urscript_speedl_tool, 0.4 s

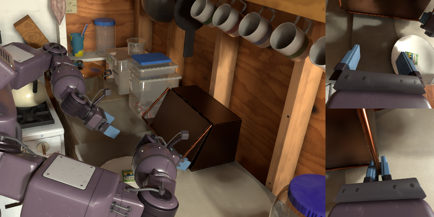R 120 726 1031, 74 58 35, 43 0 -90, 11. L -152 659 1152, 75 62 25, 32 0 -95, 92. Camera 778, 3 44 90, 100 -6 0

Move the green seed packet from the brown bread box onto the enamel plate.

speedl(in_tool([-0.001, 0.000, 0.008, 0.00, 0.03, 0.01]), a=5) # right
rq_move(231) # right
speedl(in_tool([0.000, 0.000, 0.000, 0.00, 0.00, 0.00]), a=5) # left
rq_move(5) # left
